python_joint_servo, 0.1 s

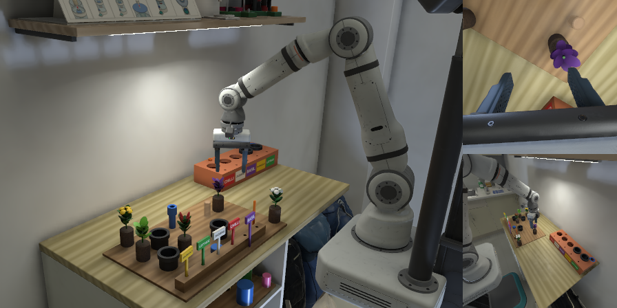R joints -12 17 111 -1 52 65, 519 97 152, 0 -1 -100, 80 60 0, 70. Torso joints 488. Base. Camera -215 1119 665, 55 -76 -35, -80 -59 3
arm.servo_j([-0.212, 0.294, 1.932, -0.009, 0.916, 1.142])
arm.gripper.move(0.070)
torso.move(0.488)
base.move(0.000, 0.000, 0.000)

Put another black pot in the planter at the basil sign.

arm.servo_j([-0.326, 0.275, 1.970, -0.002, 0.898, 1.252])
